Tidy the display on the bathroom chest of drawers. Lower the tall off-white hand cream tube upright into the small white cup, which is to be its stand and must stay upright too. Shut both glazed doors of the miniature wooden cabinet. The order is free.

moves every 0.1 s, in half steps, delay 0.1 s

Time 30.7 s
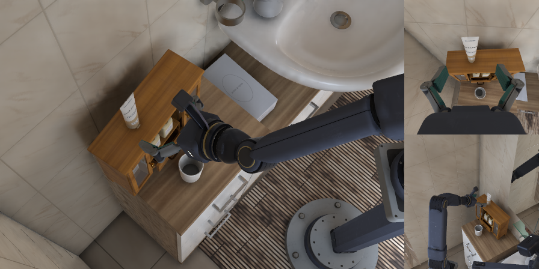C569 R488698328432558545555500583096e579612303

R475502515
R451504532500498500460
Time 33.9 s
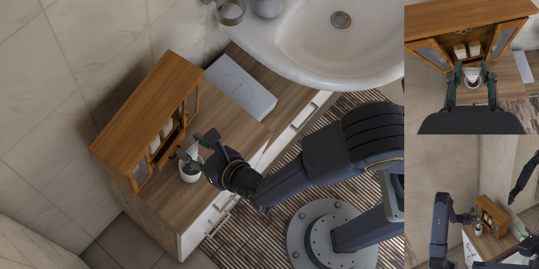C569 R503734329443557558571500570039e557630296

hold
R500520500
R500542500
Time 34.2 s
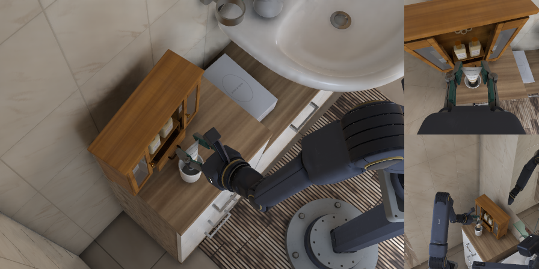C569 R503734329443558558571500570039e557630297

R502552501
R500554500
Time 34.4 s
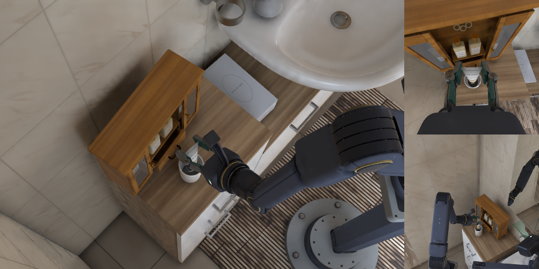C569 R503739329443558558571500570039e554634296

R500552500
R500548500501498498500
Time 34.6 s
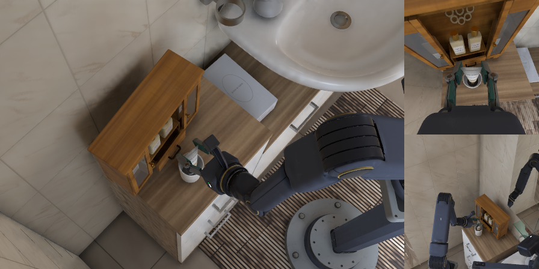C569 R503745329443558558571500570039e550639296

R500540500
R500532500
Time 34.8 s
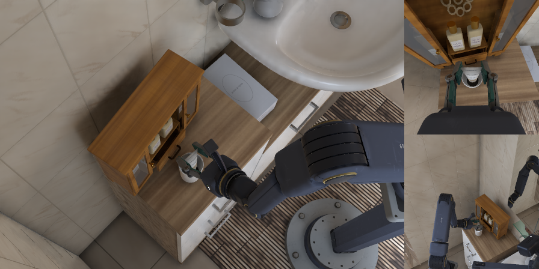C569 R503750329442557558571500570039e547644295

R500522500
R503514500
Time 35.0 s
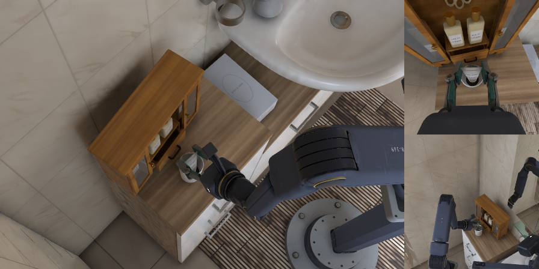C569 R503754329442557558571499571039e546647295

R501508498
R500504500
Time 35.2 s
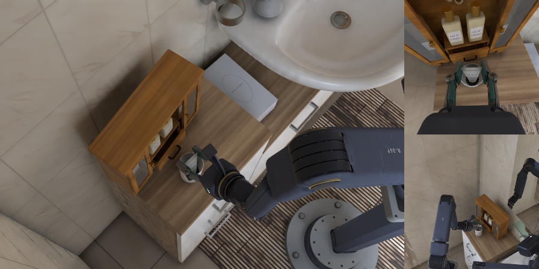C569 R503756329442558558571499571039e545649295

R500502500498500499500
hold
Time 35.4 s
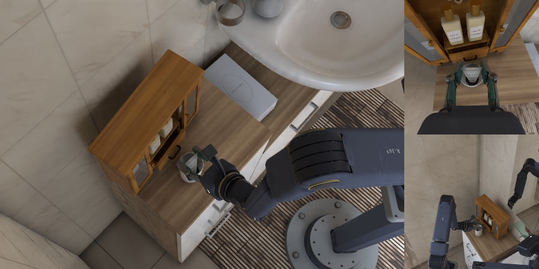C569 R503756329442557558571499571039e545649295

hold
R501502498500500500517
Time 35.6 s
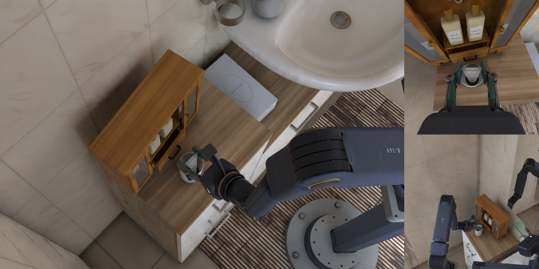C569 R503756329442558558571500571039e545649295

hold
hold
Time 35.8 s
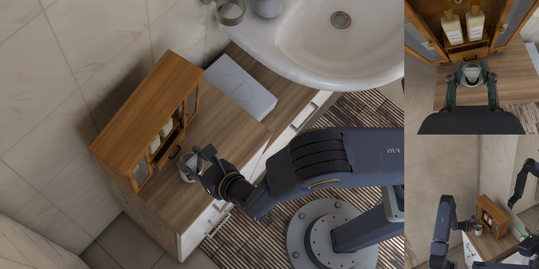C569 R503756329442558558571500571039e545649295

R500502500
hold
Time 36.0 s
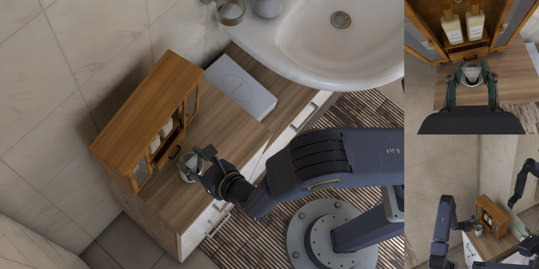C569 R503756329442558558571500571043e545649295

hold
hold
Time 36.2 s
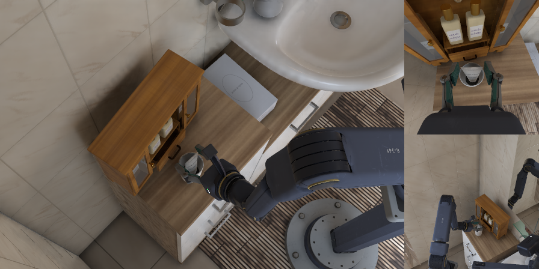C569 R503756329442558558571500571056e545649295

hold
R501496498500500500540
R513480487
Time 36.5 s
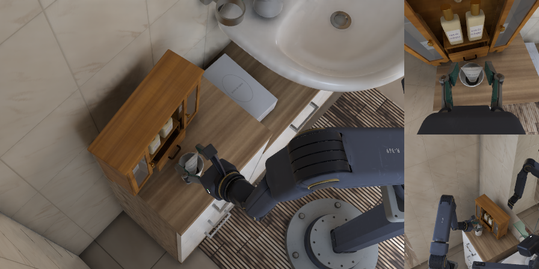C569 R503756329442558558571500571056e545649295

R524460473
R535444464
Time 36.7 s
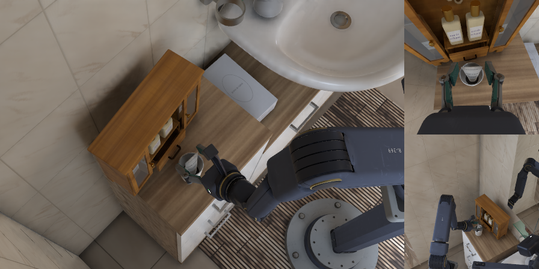C569 R505754328442558558571500571056e546647295

R540436458
R540436460
